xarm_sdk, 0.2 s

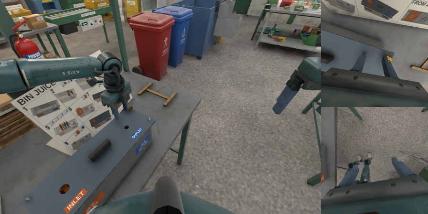R 379 -329 318, 0 -1 -100, 0 -100 1, 96. L 519 172 142, -1 0 -100, 91 -42 -1, 46. Base. Camera 111 2 570, 72 3 -69, 3 -100 0
right.set_servo_cartesian([378.9, -328.6, 317.7, 179.7, -0.2, -0.2])
right.set_gripper_position(738)
left.set_servo_cartesian([519.5, 172.3, 141.9, -179.7, 0.1, 65.1])
left.set_gripper_position(352)
base.move(0.0, 0.0, 0.0)

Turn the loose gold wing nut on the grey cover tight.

right.set_servo_cartesian([379.2, -328.3, 317.5, 179.7, -0.2, -0.2])
left.set_servo_cartesian([536.1, 183.9, 140.9, -179.7, 0.1, 68.6])
base.move(0.1, 0.0, 0.0)
